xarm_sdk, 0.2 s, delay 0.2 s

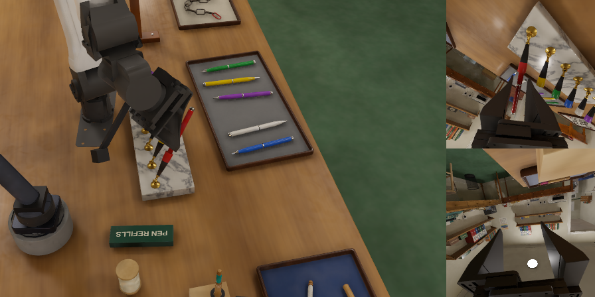R 362 -298 107, 97 2 -24, -3 100 -4, 75. L 223 125 91, 59 8 -80, -51 81 -29, 28. Camera 255 -494 765, 7 67 -74, 100 -6 5
right.set_servo_cartesian([361.8, -298.5, 107.0, -171.4, 75.8, -170.0])
right.set_gripper_position(850)
left.set_servo_cartesian([222.7, 125.1, 91.2, -159.9, 31.3, -136.8])
left.set_gripper_position(316)

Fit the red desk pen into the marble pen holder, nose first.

right.set_servo_cartesian([361.7, -298.5, 107.0, -171.4, 75.8, -170.0])
left.set_servo_cartesian([209.6, 117.9, 107.1, -155.4, 29.6, -137.9])
left.set_gripper_position(428)
